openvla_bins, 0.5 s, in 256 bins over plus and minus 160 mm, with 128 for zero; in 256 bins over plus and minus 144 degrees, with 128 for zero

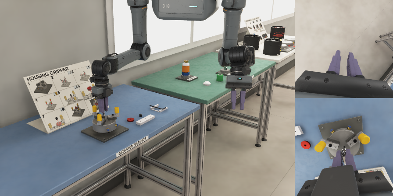R -214 54 1546, 1 93 36, -65 28 -71, 13. L 358 34 1257, -5 100 -7, -99 -4 13, 22. Base. Camera 727, -1 -93 -36

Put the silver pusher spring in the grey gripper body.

128 137 132 128 128 128 0 128 128 128 128 128 128 58 128 128 128
